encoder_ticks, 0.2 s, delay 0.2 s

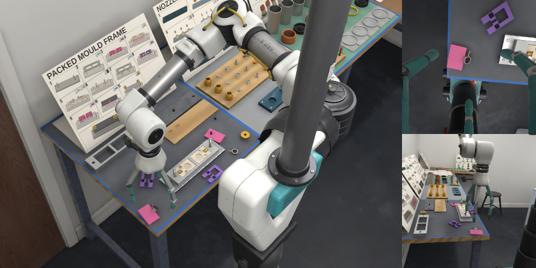R joints 87 22 -113 106 -100 68 20, 380 6 897, 0 0 -100, -41 -91 0, 122, tips 0 -66 206, 59 34 206, -58 34 207. Torso joints 469. Base. Camera -283 517 2182, 43 -46 -78, -72 -69 1
3040,2301,767,3249,916,2824,2277,122,0,-66,206,59,34,206,-58,34,207,469,0,0,2048

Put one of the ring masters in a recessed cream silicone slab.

3039,2307,767,3253,911,2818,2277,151,0,-81,200,73,42,199,-73,42,199,469,0,0,2048
